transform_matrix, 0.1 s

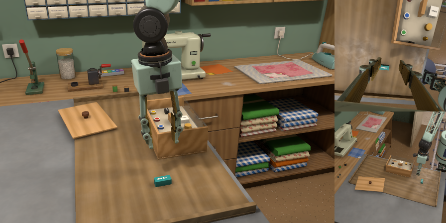R 630 -288 140, -7 -2 -100, -100 -2 7, 64. Camera 826 510 622, -23 -87 -44, -97 26 0
matrix: 0.021 -0.997 -0.073 0.630 -1.000 -0.019 -0.022 -0.288 0.020 0.073 -0.997 0.140; gripper: 0.064

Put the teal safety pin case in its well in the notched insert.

matrix: 0.017 -0.997 -0.081 0.642 -1.000 -0.017 -0.002 -0.247 0.001 0.081 -0.997 0.099
